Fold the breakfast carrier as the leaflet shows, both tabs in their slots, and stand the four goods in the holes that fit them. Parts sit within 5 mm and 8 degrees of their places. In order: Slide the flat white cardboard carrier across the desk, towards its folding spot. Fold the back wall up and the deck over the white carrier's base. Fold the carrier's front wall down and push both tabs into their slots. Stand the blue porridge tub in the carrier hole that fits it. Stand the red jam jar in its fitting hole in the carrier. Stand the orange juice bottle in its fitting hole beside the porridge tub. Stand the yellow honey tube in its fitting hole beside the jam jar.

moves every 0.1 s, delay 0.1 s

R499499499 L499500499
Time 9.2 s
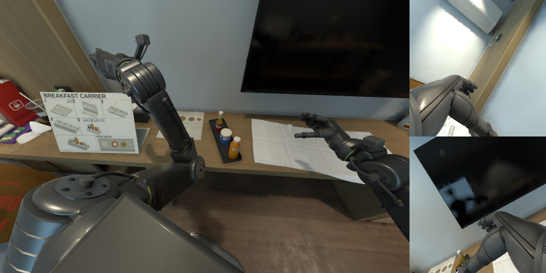C548 R579581329422528555554487583081t513490603i518589604m503590605r489590602l476588586e616594215 L437540360481518596596524514081t513510603i518411604m503410605r489410602l476412586e487610305

R499497499 L499497499
R499490499e500491501 L499490499e500491500
R499480499e500482501 L499480499e500481501
R499471499e500474502 L499472499e501473501
R498468499e500472502 L498469499e501470503
R499469499e500472502 L499469499e501470503
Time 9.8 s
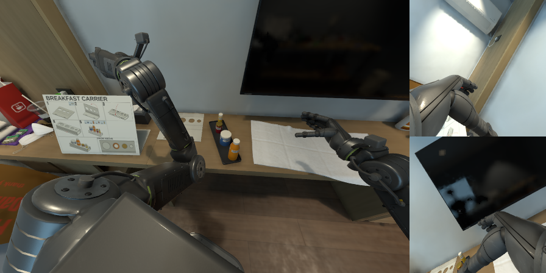C548 R579580329421528555554487583081t513490603i518589604m503590605r489590602l476588586e616594215 L437540360481518596596524514081t513510603i518411604m503410605r489410602l476412586e487609306

R499472500e500473501 L499472499e500473501
R499478499e499475500 L499478499e499479495
R499487499e499483499 Le499487494
hold
hold
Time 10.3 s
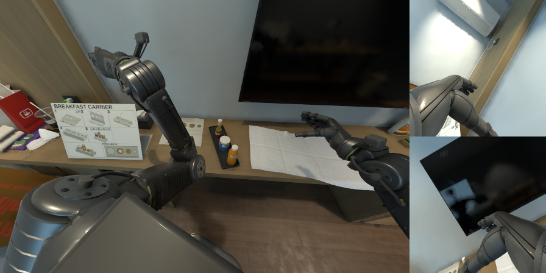C548 R579580329421528555554487583081t513490603i518589604m503590605r489590602l476588586e616594215 L437540360481518596596524514081t513510603i518411604m503410605r489410602l476412586e487610306

hold
hold
hold
L499499499 B501500501
B508502511
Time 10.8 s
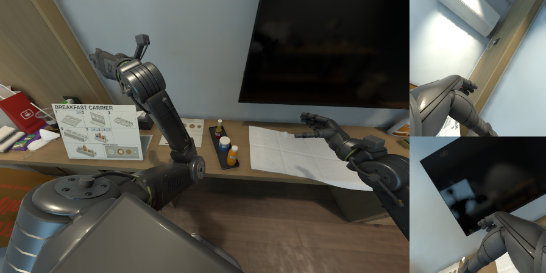C548 R579581329421528555554487583081t513490603i518589604m503590605r489590602l476588586e616594215 L437540360481518596596524514081t513510603i518411604m503410605r489410602l476412586e487610305

B520505528
B532508546
B541510557
B543511560
B538510553
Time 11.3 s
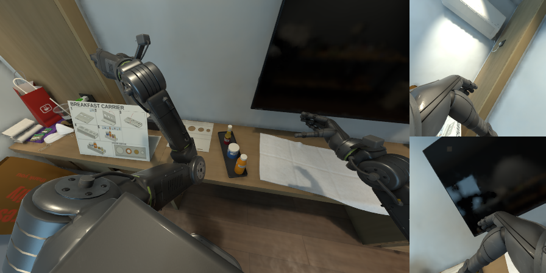C548 R579581330421528555554487583081t513490603i518589604m503590605r489590602l476588586e616595217 L437540361481518597596524514081t513510603i518411604m503410605r489410602l476412586e487610306

B527507539
B513503519
hold
hold
hold
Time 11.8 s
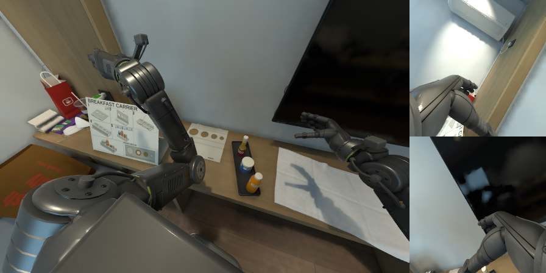C548 R578580328421528555554487583081t513490603i518589604m503590605r489590602l476588586e616594213 L437541359481518596596524514081t513510603i518411604m503410605r489410602l476412586e487610304

hold
hold
hold
hold
hold
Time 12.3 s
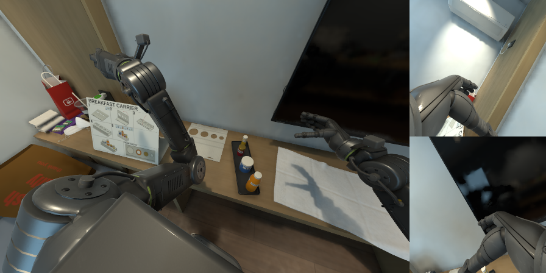C548 R579581329421528555554488583081t513490603i518589604m503590605r489590602l476588586e616594215 L437541360481519596596524514081t513510603i518411604m503410605r489410602l476412586e487610305

hold
hold
hold
hold
hold
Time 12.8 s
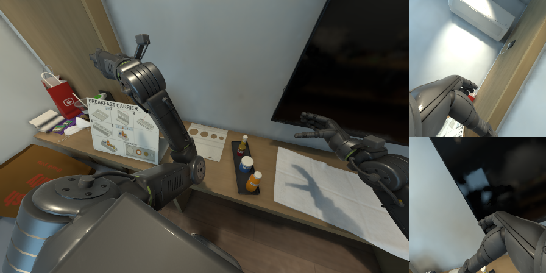C548 R579581329421528555554487583081t513490603i518589604m503590605r489590602l476588586e616594215 L437540360481518596596524514081t513510603i518411604m503410605r489410602l476412586e487610305

Ri499500500m500490501r500495501l500499500
Ri497500500m500463490r500472498l501485506
Ri496500500m501450470r501448478l504459500
Ri496500500m502462462r502453460l506447479
Rm502483470r501474458l504462462
Rl501485465
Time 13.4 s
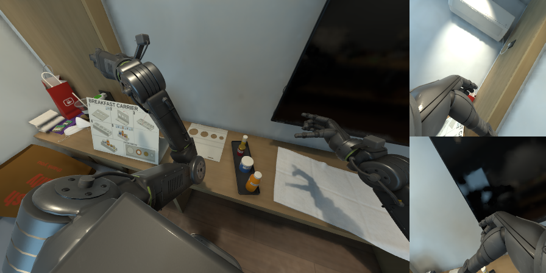C548 R579581329421528555554487583063t513490603i514589604m504541579r491540583l481547586e616594215 L437540360481518596596524514081t513510603i518411604m503410605r489410602l476412586e487610305

Rm500498494r500499493l500500483
Rm500499496r500500498l501500496
Rr500500498l501500498
Li499500500m500510501r500506501l500501500
Li497500500m500537490r500528499l501515506
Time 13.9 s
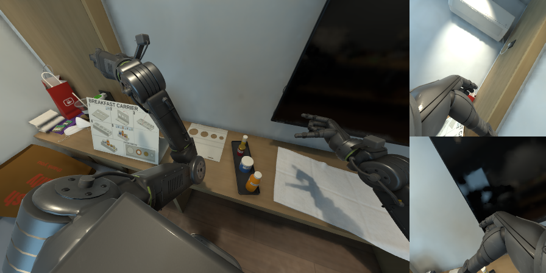C548 R579581329421528555554487583060t513489603i513588604m505536563r491534558l482532552e616594215 L437540360481518596596524514081t513510603i518411604m503410605r489410602l476412586e487610305

Rr500500499 Li496500500m501550470r501552479l504541500
Li496500500m502538462r502548457l506553479
Lm502517470r501527459l504538462
Lr500506475l501515465
Lm500502494r501500493l500500483
